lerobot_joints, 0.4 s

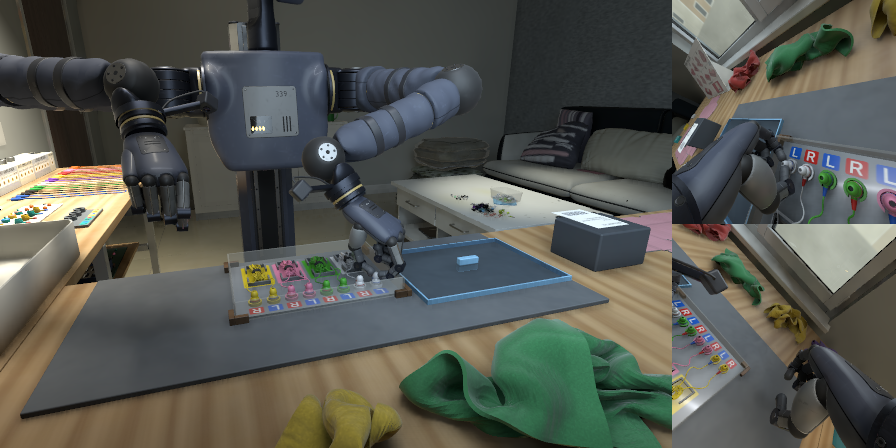R joints 99 60 -99 119 65 -62 52, 524 -202 145, 0 0 -100, 97 26 0, 11, tips 18 28 107, 17 66 108, 6 43 74, -10 40 66, -21 39 60. L joints 90 20 -110 101 59 -95 127, 526 102 24, -5 4 -100, -73 -68 0, 0, tips 17 -35 107, 19 -56 108, 7 -44 67, -10 -42 59, -21 -41 54. Torso joints 550. Base. Camera 1110 -147 324, -91 28 -30, 29 96 -2
{"right_j1.pos": 98.7, "right_j2.pos": 59.7, "right_j3.pos": -98.6, "right_j4.pos": 119.3, "right_j5.pos": 64.8, "right_j6.pos": -61.7, "right_j7.pos": 52.2, "right_grip.pos": 12, "right_thumb_x.pos": 17.8, "right_thumb_y.pos": 28.3, "right_thumb_z.pos": 106.7, "right_index_x.pos": 17.4, "right_index_y.pos": 65.9, "right_index_z.pos": 107.5, "right_middle_x.pos": 6.1, "right_middle_y.pos": 43.3, "right_middle_z.pos": 74.0, "right_ring_x.pos": -9.8, "right_ring_y.pos": 40.0, "right_ring_z.pos": 66.2, "right_little_x.pos": -21.4, "right_little_y.pos": 38.9, "right_little_z.pos": 59.8, "left_j1.pos": 90.3, "left_j2.pos": 19.8, "left_j3.pos": -110.0, "left_j4.pos": 101.0, "left_j5.pos": 58.7, "left_j6.pos": -95.3, "left_j7.pos": 127.3, "left_grip.pos": 0, "left_thumb_x.pos": 17.1, "left_thumb_y.pos": -34.6, "left_thumb_z.pos": 107.0, "left_index_x.pos": 18.8, "left_index_y.pos": -55.9, "left_index_z.pos": 108.1, "left_middle_x.pos": 6.6, "left_middle_y.pos": -43.9, "left_middle_z.pos": 66.5, "left_ring_x.pos": -9.8, "left_ring_y.pos": -41.8, "left_ring_z.pos": 59.3, "left_little_x.pos": -21.5, "left_little_y.pos": -40.5, "left_little_z.pos": 53.8, "t1.pos": 550.1, "forward.pos": 0.0, "left.pos": 0.0, "turn_left.pos": 0.0}

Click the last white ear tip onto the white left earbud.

{"right_j1.pos": 98.7, "right_j2.pos": 59.6, "right_j3.pos": -98.7, "right_j4.pos": 119.2, "right_j5.pos": 64.8, "right_j6.pos": -61.7, "right_j7.pos": 52.2, "right_grip.pos": 12, "right_thumb_x.pos": 17.8, "right_thumb_y.pos": 28.3, "right_thumb_z.pos": 106.7, "right_index_x.pos": 16.6, "right_index_y.pos": 66.1, "right_index_z.pos": 107.5, "right_middle_x.pos": 5.8, "right_middle_y.pos": 43.7, "right_middle_z.pos": 73.4, "right_ring_x.pos": -9.9, "right_ring_y.pos": 40.0, "right_ring_z.pos": 65.8, "right_little_x.pos": -21.6, "right_little_y.pos": 38.8, "right_little_z.pos": 59.5, "left_j1.pos": 89.7, "left_j2.pos": 21.3, "left_j3.pos": -110.0, "left_j4.pos": 102.9, "left_j5.pos": 56.0, "left_j6.pos": -93.6, "left_j7.pos": 130.0, "left_grip.pos": 0, "left_thumb_x.pos": 17.5, "left_thumb_y.pos": -38.3, "left_thumb_z.pos": 105.7, "left_index_x.pos": 19.1, "left_index_y.pos": -51.8, "left_index_z.pos": 105.9, "left_middle_x.pos": 6.6, "left_middle_y.pos": -43.9, "left_middle_z.pos": 65.7, "left_ring_x.pos": -10.0, "left_ring_y.pos": -42.0, "left_ring_z.pos": 59.2, "left_little_x.pos": -21.4, "left_little_y.pos": -40.5, "left_little_z.pos": 52.9, "t1.pos": 550.0, "forward.pos": 0.0, "left.pos": 0.0, "turn_left.pos": 0.0}
